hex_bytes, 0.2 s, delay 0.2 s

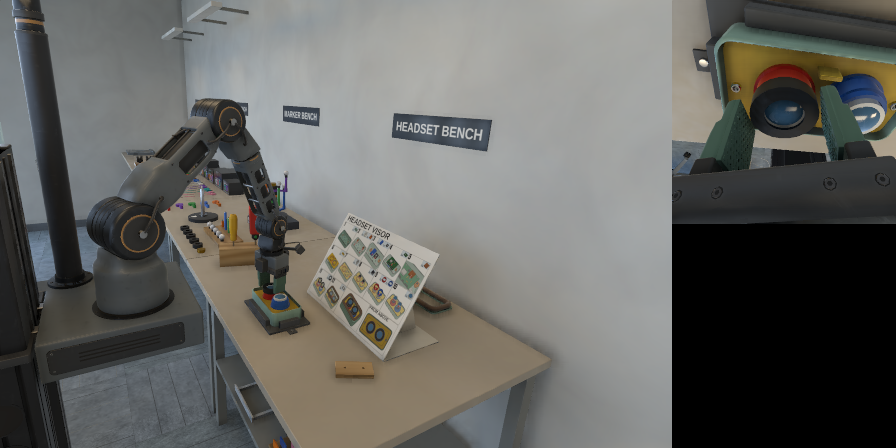R -169 529 1088, 0 100 1, 76 0 -65, 58. Base. Camera 610, 1 29 96, 100 -5 0

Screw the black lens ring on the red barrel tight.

80080080080A7FE24762D800800800
